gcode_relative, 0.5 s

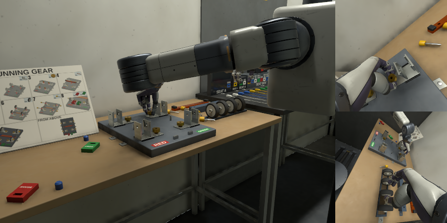R 395 -290 991, 0 0 -100, 47 88 0, 36, tips 15 21 124, 24 73 125, 6 72 125, -10 40 66, -22 39 60. L 644 81 876, 0 0 -100, -99 14 0, 20, tips 14 -29 124, 24 -64 125, 6 -64 125, -10 -43 56, -22 -42 51. Base. Camera -167 830 1164, 66 -70 -25, -73 -68 -2

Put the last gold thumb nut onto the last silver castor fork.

T1 G91 G1 X0.0 Y0.0 Z0.0 A0.0 B0.0 C0.0 S36.3
T2 G91 G1 X-0.6 Y-0.2 Z-1.4 A0.0 B0.0 C0.0 S37.6
T2 M100 (thumb) -2.1 16.5 2.1
T2 M100 (index) 0.3 -13.7 1.3
T2 M100 (middle) 0.1 -14.0 1.3
T2 M100 (ring) 0.2 2.5 4.3
T2 M100 (little) -0.4 1.0 3.1
